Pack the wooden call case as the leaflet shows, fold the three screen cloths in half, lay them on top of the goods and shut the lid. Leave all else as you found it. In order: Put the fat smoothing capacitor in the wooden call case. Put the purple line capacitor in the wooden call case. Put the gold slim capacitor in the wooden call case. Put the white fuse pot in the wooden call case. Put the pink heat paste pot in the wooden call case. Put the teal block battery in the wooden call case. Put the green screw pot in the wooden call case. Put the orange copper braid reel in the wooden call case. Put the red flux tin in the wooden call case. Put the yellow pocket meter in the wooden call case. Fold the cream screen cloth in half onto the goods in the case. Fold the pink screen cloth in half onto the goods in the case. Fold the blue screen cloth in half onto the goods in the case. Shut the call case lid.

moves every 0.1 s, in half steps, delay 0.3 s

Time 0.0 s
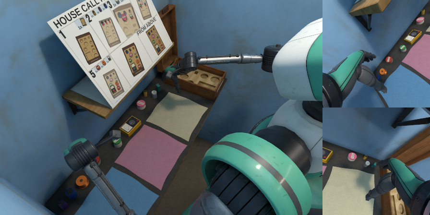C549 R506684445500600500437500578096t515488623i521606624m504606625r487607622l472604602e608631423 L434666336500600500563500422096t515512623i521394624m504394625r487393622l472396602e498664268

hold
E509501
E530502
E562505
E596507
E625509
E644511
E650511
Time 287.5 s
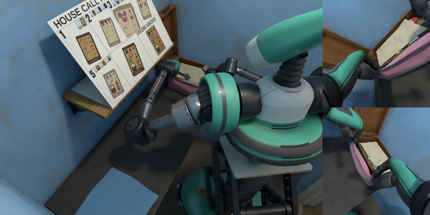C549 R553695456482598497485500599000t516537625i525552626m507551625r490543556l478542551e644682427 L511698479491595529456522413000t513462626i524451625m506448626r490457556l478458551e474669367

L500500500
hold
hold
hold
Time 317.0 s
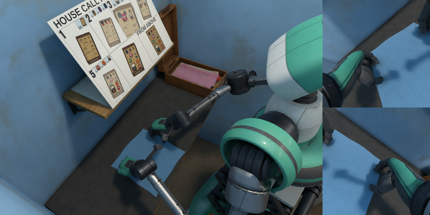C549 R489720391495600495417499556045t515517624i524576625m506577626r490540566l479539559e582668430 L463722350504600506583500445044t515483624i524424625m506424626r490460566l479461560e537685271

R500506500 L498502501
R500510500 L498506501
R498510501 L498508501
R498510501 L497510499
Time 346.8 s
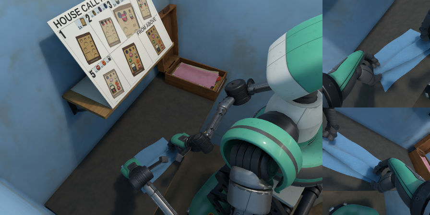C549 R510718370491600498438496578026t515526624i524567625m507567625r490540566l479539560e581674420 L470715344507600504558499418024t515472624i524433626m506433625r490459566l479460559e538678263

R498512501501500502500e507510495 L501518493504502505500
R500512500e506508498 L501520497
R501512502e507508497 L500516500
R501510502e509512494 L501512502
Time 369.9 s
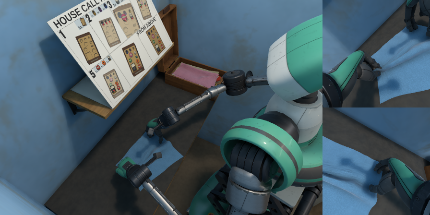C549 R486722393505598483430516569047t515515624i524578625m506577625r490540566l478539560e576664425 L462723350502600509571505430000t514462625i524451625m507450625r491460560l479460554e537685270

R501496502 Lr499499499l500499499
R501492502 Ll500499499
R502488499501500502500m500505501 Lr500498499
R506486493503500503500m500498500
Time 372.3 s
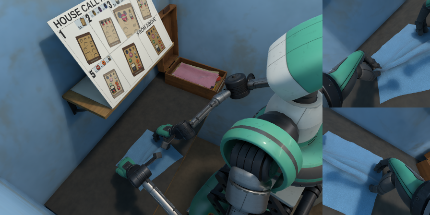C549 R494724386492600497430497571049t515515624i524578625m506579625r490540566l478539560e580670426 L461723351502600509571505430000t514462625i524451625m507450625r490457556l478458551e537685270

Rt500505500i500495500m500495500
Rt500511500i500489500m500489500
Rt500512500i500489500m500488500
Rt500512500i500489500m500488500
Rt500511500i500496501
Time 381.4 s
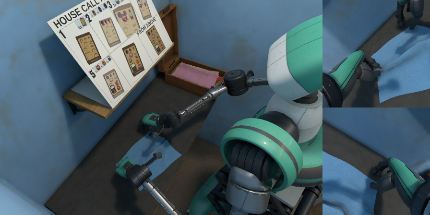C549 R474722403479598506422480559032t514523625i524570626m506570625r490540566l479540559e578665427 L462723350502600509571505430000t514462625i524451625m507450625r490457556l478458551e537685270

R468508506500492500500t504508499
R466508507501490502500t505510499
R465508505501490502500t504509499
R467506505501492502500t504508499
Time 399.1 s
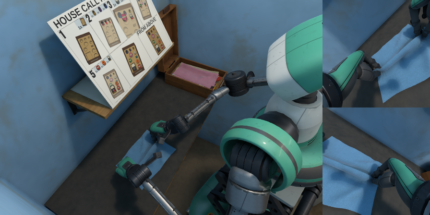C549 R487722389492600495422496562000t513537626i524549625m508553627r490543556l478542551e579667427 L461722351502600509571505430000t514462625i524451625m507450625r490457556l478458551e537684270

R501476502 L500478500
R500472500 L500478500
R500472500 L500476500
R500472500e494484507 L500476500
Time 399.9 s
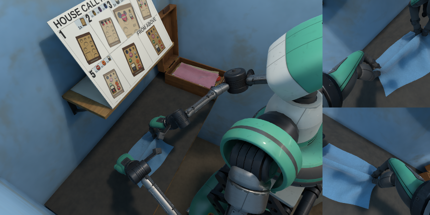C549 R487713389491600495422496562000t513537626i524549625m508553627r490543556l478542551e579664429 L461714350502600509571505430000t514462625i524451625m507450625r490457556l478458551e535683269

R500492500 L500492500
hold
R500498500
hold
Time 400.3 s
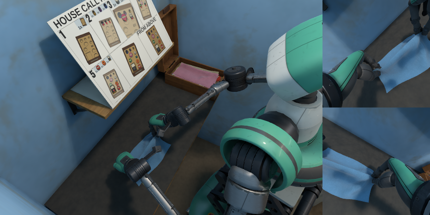C549 R487709389491600495422496562000t513537626i524549625m508553627r490543556l478542551e578662430 L461711350502600509571505430000t514462625i524451625m507450625r490457556l478458551e534683269

hold
R504494500 L501494502500502500500
R508490503 L500490506499504503500
R509482505e503488512 L500484511500504504500
R511478506498500501500e500480517 L501480513500506504500
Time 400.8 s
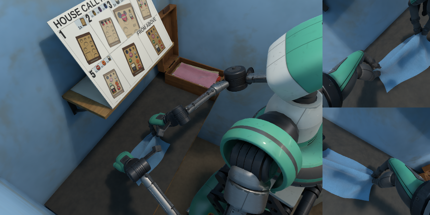C549 R487708389492600495422496562000t513537626i524549625m508553627r490543556l478542551e578662430 L461711351502600509571505430000t514462625i524451625m507450625r490457556l478458551e534682269

R515472505e501472523 L500474517500508504500
R519470505497502499500e505478522 L500472522498510505500
R523464508497502499500e509484522 L501468528499512507500
R525464509 L502468532499514509500
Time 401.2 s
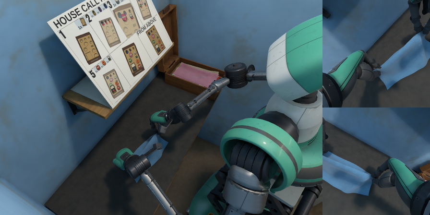C549 R489705390491599495422496562000t513537626i524549625m508553627r490543556l478542551e578660433 L461707353500600509568507427000t514462625i524451625m507450625r490457556l478458551e532682269

R530474509498502501500 L502474536500516511500
R529484508496502502500 L502482538500518511500
R529492508 L503490540500518511500
R529494508496500500500 L503494540500516511500
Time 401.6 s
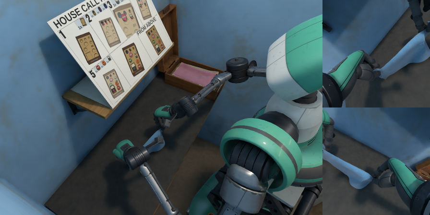C549 R494698392491599494423497563000t513537626i524549625m508553627r490543556l478542551e580656437 L461701359495600508561509421000t514462625i524451625m507450625r490457556l478458551e527680270

R529494508 L504496542500516511500
R526496507498502501500 L506494541502516510500
R526496507498502501500 L507496543503516512500
R526496505496502500500 L507496543503516512500
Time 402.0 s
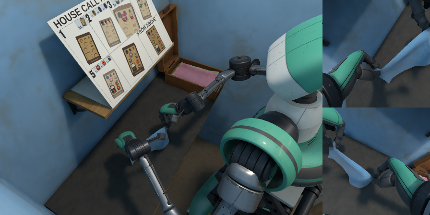C549 R500696393490599491423498564000t513537626i524549625m508553627r490543556l478542551e584657442 L461699367488599508550513414000t514462625i524451625m507450625r490457556l478458551e521679273

R524498505 L508498542502516510500
R521498504498502501500 L509498539502516510500
R519500503498502501500e513498512 L508498536504514509500
R516498502 L508498531503512507500
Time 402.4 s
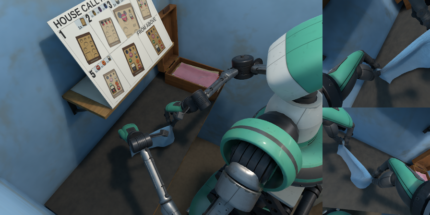C549 R505695395490599489424499565000t513537626i524549625m508553627r490543556l478542551e588658445 L462698376482598511538518409000t514462625i524451625m507450625r490457556l478458551e517678276

R514498503498500501500 L506498526503510507500
R512498502 L506500521502508506500
R509500501498500501500 L504498516502506504500
L503500512501504502500
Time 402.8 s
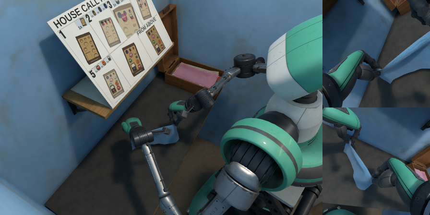C549 R509695395489599488425500566000t513537626i524549625m508553627r490543556l478542551e591658447 L464698383477596514528521406000t514462625i524451625m507450625r490457556l478458551e515679279

hold
L501500502501502502500
hold
hold
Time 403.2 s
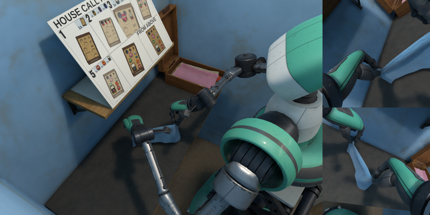C549 R510695396488598487425500566000t513537626i524549625m508553626r490543556l478542551e593658448 L465698387475596516524522405000t514462625i524451625m507450625r490457556l478458551e514679281

hold
hold
hold
hold
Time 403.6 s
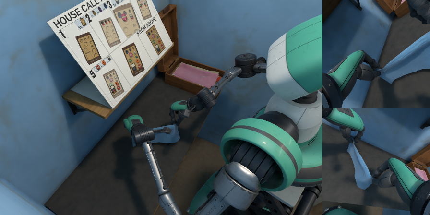C549 R510695396489598487425500566000t513537626i524549625m508553626r490543556l478542551e593658448 L465698387475595517523523405000t514462625i524451625m507450625r490457556l478458551e514679281

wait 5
Re506526489
Re512554476
R502500499e515566468
Re515564464
Re516560459 L500498500
Re514558455
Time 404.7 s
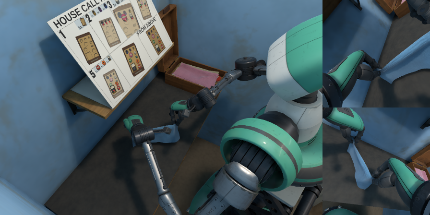C549 R510695396489598487425500566000t513537626i524549625m508553626r490543556l478542551e594664446 L465698387475595517523523405000t514462625i524451625m507450625r490457556l478458551e514679281

Re512542465
hold
hold
hold
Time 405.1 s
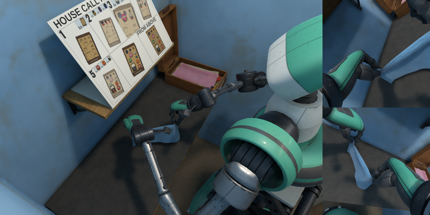C549 R510695395489598486425500566000t513537626i524549625m508553626r490543556l478542551e597676437 L465698387475595517523523405000t514462625i524451625m507450625r490457556l478458551e514679281

hold
hold
hold
hold
B500500499
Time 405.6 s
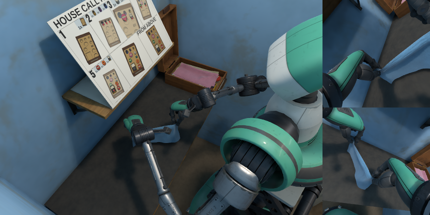C549 R510695395489598487425500566000t513537626i524549625m508553626r490543556l478542551e598679435 L465698387475595517523523405000t514462625i524451625m507450625r490457556l478458551e514679281

B501500492
B503501480
R501500502 B506502467
B508503455
B510503445
B511503436
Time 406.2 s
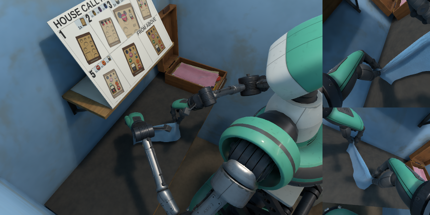C549 R511695399488598487427500569000t513537626i524549625m508553626r490543556l478542551e599679436 L466698392475595518519523405000t514462625i524451625m507450625r490457556l478458551e512679284

B512503429
B513503423
B514504420
B514504420
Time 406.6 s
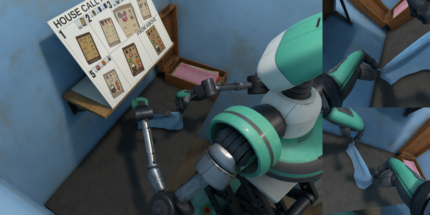C549 R517695416486598489439500580000t513537626i524549625m508553627r490543556l478542551e610679437 L471698416479595521503523403000t514462625i524451625m507450625r490457556l478458551e500679300

B513504422
B513503426
B512503431
B511503439
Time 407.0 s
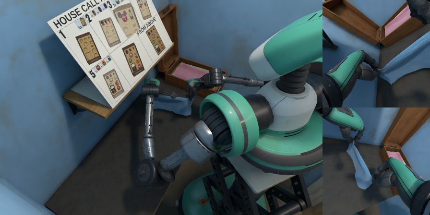C549 R531695437484598493459500591000t513537626i524549625m508553627r490543556l478542551e625679437 L486698448484595526481523404000t514462625i524451625m507450625r490457556l478458551e487679328

B509503448
B507502459
B504501472
B502501485
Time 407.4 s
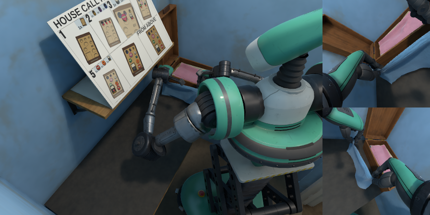C549 R545695452483598496477500597000t513537626i524549625m508553627r490543556l478542551e638679433 L503698471489595528463522410000t514462625i524451625m507450625r490457556l478458551e481679355

hold
hold
hold
hold
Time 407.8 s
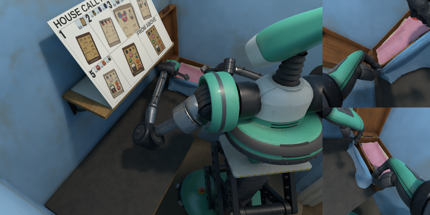C549 R552695456483598497485500599000t513537626i524549625m508553627r490543556l478542551e644679431 L511698479491595529457522413000t514462625i524451625m507450625r490457556l478458551e481679366

hold
hold
hold
hold
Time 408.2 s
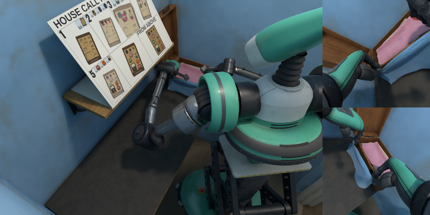C549 R551695456483598497485500599000t513537626i524549625m508553627r490543556l478542551e644679431 L511698479491595529457523413000t514462625i524451625m507450625r490457556l478458551e480679366

hold
hold
hold
hold
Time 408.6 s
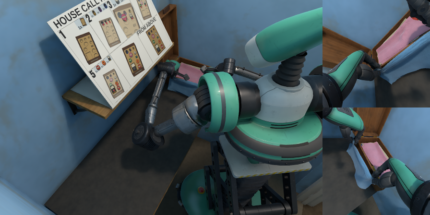C549 R551695456483598497485500599000t513537626i524549625m508553627r490543556l478542551e644679431 L511698479491595529457523413000t514462625i524451625m507450625r490457556l478458551e481679366

hold
R503500504 L503500504
R506500510 L506500510
R509502516 L509500516
R512502520 L512502520501500503500
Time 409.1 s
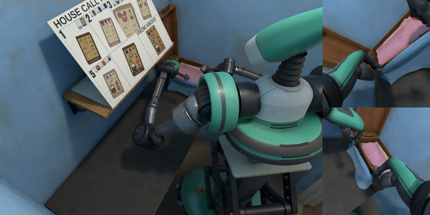C549 R551695456483598497485500599000t513537626i524549625m508553627r490543556l478542551e644679431 L511698479491595529457523413000t514462625i524451625m507450625r490457556l478458551e481679366

R515502524 L515504526501498503500
R516502529 L518504530
R519504533 L520504535
R522504536500502500500 L521504538502500501500
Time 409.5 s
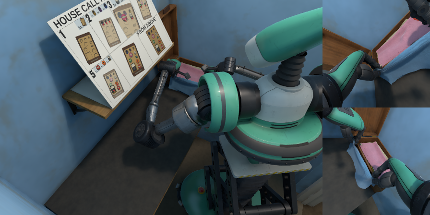C549 R553695459483598497484500599000t513537626i524549625m508553627r490543556l478542551e646678431 L512698482491595529457522413000t514462625i524451625m507450625r490457556l478458551e482680370

R522504539 L522504539
R521506538 L522504539
R522506539 L522504539500498500500
R521506538500502500500 L521504541496498500500
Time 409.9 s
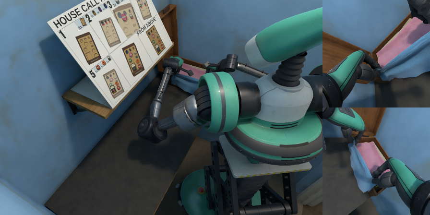C549 R556696466483598497485500599000t513537626i524549625m508553627r490543556l478542551e649678431 L516699489490595529457522412000t514462625i524451625m507450625r490457556l478458551e485682377

R520506535496502498500 L520504540490500502500
R516508533494502499500 L517504536486500501500
R514506530494502499500 L513504532484500501500
R512506524495502497500e504490509 L512504529484500501500
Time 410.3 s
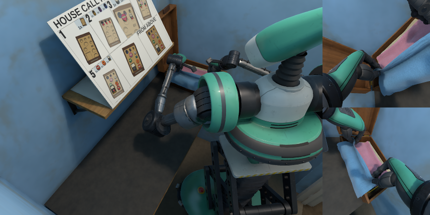C549 R561698474483598497486500599000t513537626i524549625m508553627r490543556l478542551e652677432 L521700497489595528458521412000t514462625i524451625m507450625r490457556l478458551e490683386

R511504522496502498500 L513502527484500501500
R511506522496502498500 L512502524482500500500
R510504524496502498500 L511504526482502500500
R510506524496502498500 L513504527484502501500
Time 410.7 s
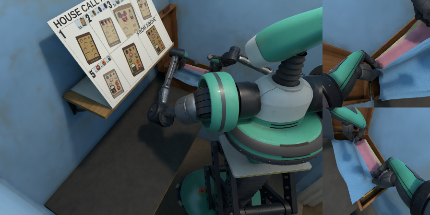C549 R563699480484598493487505599000t513537626i524549625m508553627r490543556l478542551e653675433 L523701503489598518458512410000t514462625i524451625m507450625r490457556l478458551e494681398

R508506523497502496500 L511504526484502501500
R508506520497504496500 L510504524485502503500
R507504517497504496500 L509504518486504501500
R506504514 L508504515488504501500
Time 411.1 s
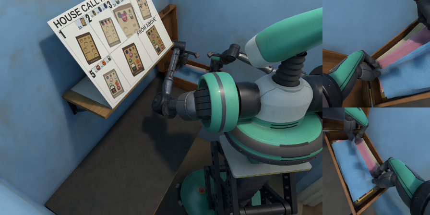C549 R566700485486598490489508599000t513537626i524549625m508553627r490543556l478542551e653674434 L526703509489599504457499410000t514462625i524451625m507450625r490457556l478458551e499677408

R505502512499502497500 L505502512490502502500
R503502506 L504502509492502502500
R503502504 L502502505
R501502503 L503500504497500501500
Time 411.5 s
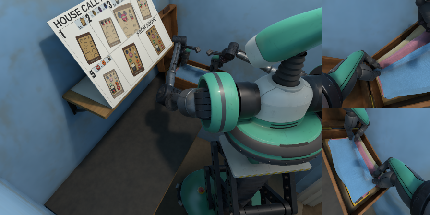C549 R567702489488599489491510599000t513537626i524549625m508553627r490543556l478542551e652673435 L528704513488599494455489411000t514462625i524451625m507450625r490457556l478458551e504673416

L501500503
hold
hold
hold
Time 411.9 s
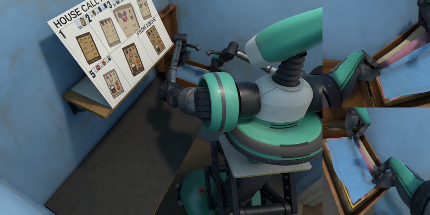C549 R568702490489599489492510599000t513537626i524549625m508553627r490543556l478542551e651673435 L528704514486599490455485412000t514462625i524451625m507450625r490457556l478458551e506671419

hold
R502502501 L500500500
R501504503500502500500 L501502503
R503506504 L504506505
R504508505 L505508507
R505510507 L505508507
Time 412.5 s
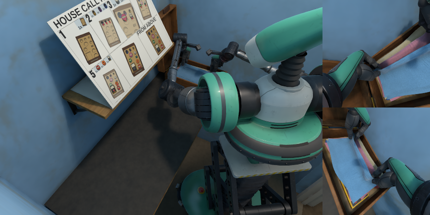C549 R568703491488599489492510599000t513537626i524549625m508553627r490543556l478542551e651673435 L528704514486599490455484412000t514462625i524451625m507450625r490457556l478458551e506670419

R503510506 L503506506
R503506504 L503504504
R502504501
L502500501
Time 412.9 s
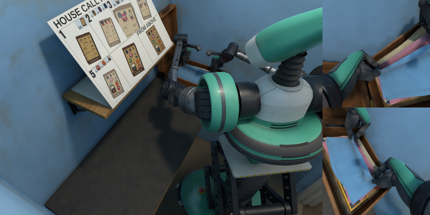C549 R569704492488599489492510599000t513537626i524549625m508553627r490543556l478542551e652673435 L529706516486598489455484412000t514462625i524451625m507450625r490457556l478458551e507670420

R500500500
hold
hold
Rt504521493i498492497m497490495 Lt503482493i498507497m499506496
R500498500500502500500t503509496i500502500m498499497r500498504l501498502 Lt502493497i499498500m499498499r500501502l501502502
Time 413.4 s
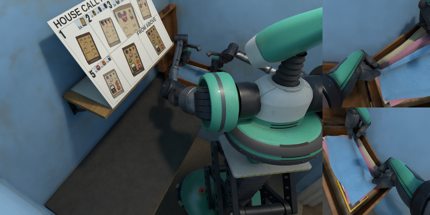C549 R569705492488599489493510599000t513537626i524549625m508553627r490543556l478542551e652673435 L529707516486599490455484412000t514462625i524451625m507450625r490457556l478458551e508670420

Rt503496498i501512500m499509498r501496506l500499504 L502498501t502505499i501489500m499489500r500502507l500501505
Rt502491499i500516500m500512499r500498505l500498505 L501498503t501510500i500484501m499486500r500502509l500502505
R500496500t502489500i499513498m500512500r500500503 L503496504t501513501i500484500m500487501
R503492499502502501500t500493501i500508500m500506501r500500502l500500502 L503494504503502499500t500507500i499492500m500494500r500500504l500500502
R503486499t500498500i500503500r500500502l501500502 L503490504t500502500m500499500l500500502
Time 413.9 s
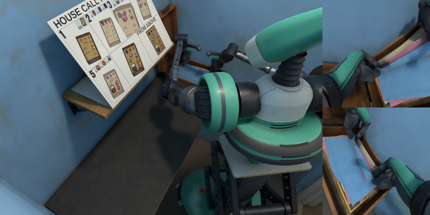C549 R569705492488599489493510599001t513537624i524552626m507555625r490541560l478540553e651673435 L529707516486599490455484412000t514461624i524448625m506446625r490459559l479460553e508670421

R503484499502502501500m500499500r500500502 L501486503504502500500i500501500
R501482498504500502500r500500502l501500502 L501482503507502499500l500500502
R501480498r500500502l500500502 L499482502507502499500
R501480498504498500500 L500482500505502498500l501500501
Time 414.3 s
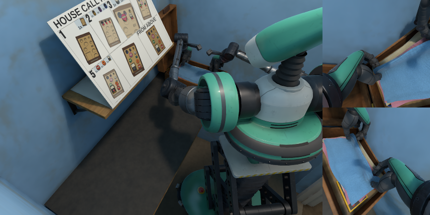C549 R569703492488599490494509599023t515528624i524566625m507566625r490540564l478539557e652673435 L530705518487599491454486412023t515472624i524434625m506434625r490460566l478461558e508669421

R503480499 L500482500505500498500
R503484499502498501500 L498486499504498500500
R501486498502498501500 L498488499504498500500
hold
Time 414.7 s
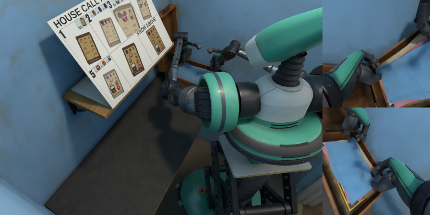C549 R569699492487599493494506600022t515528624i524566625m507565625r490540566l478539559e652673435 L530702518487599496453490412022t515472624i524434626m506435625r490460566l479461559e507670420

R500496500 L500494500
hold
R500498500
L500500500
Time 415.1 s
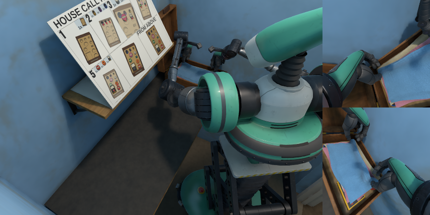C549 R570697492487599494493506600022t515528624i524566625m507565625r490540566l478539559e653672435 L530700518487599498454493412022t515472624i524434626m506435625r490460566l479461559e506670419

hold
E499498
E496482
E489454
E483425
E479411
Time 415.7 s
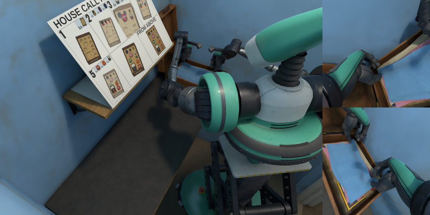C549 R570697492487599493493506600022t515528624i524566625m507565625r490540566l478539559e653672435 L530699518487599498454493412022t515472624i524434626m506435625r490460566l479461559e506670420

E481419
E488447
hold
hold
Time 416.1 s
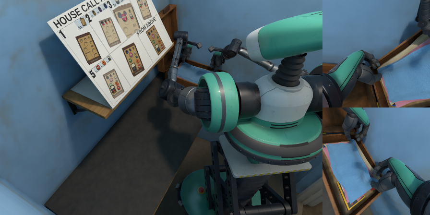C549 R570697492487599493493506600022t515528624i524566625m507565625r490540566l478539559e653672435 L530699518487599498454493412022t515472624i524434626m506435625r490460566l479461559e506670420

hold
hold
hold
hold
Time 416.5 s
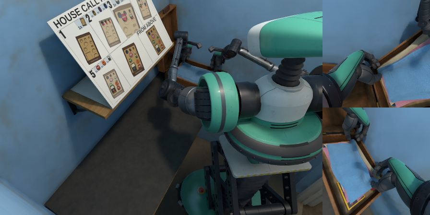C549 R570697492487599493493506600022t515528624i524566625m507565625r490540566l478539559e653672435 L530699518487599498454493412022t515472624i524434626m506435625r490460566l479461559e506670420

R502494496502500501500t500498500i500502500m500503500 L497498486506500500500t500503500i500497500m500497500
R503492493 L492498473511498500500t500509500i500491500m500491500
R505488489502502501500t500498500 L484498455515494500500t500514500i500486500m500486500
R506486485504502500500e513494501 L480496442519492497500t500514500i500487500m500487500
R508486480507502499500 L477498424522492498500t500509500
R509488473508504497500 L474498411524492499500
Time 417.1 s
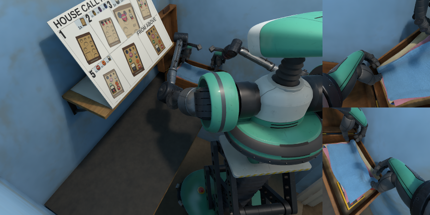C549 R570696492486599494493505600026t515527624i524567625m507567625r490540566l478539559e654672435 L529699516487599502454496411029t515475625i524431626m506431625r490460566l479461559e504673416

R507492466510504497500 L473500402520494498500
R508494464510504497500 L474500399516492498500
R508496464510504497500 L480504397510490497500
R507494466510502496500 L484508401503490497500
